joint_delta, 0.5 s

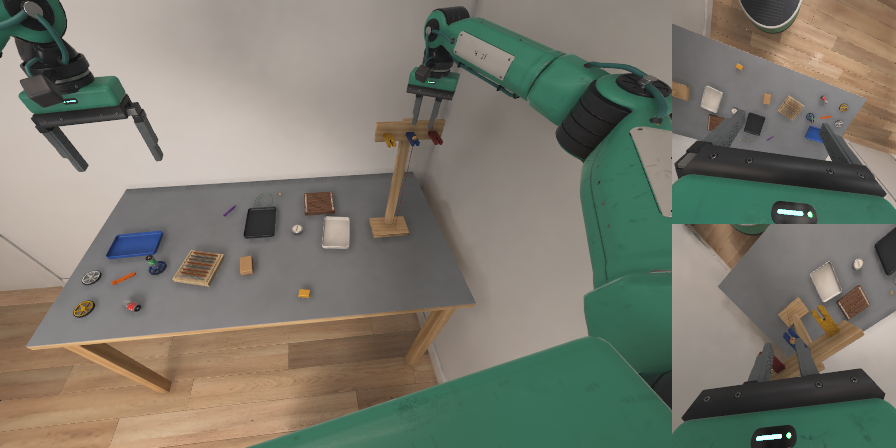R joints 99 40 -93 53 -86 96 -128, 755 -433 1320, 0 0 -100, 64 77 0, 32. L joints 113 41 -98 90 -73 97 -131, 624 234 1404, 0 0 -100, 0 100 0, 110. Torso joints 885. Camera 135 -21 1675, 65 -18 -73, -26 -97 0

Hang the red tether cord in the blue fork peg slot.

R525543508587508529545500 L499499500498500500499500
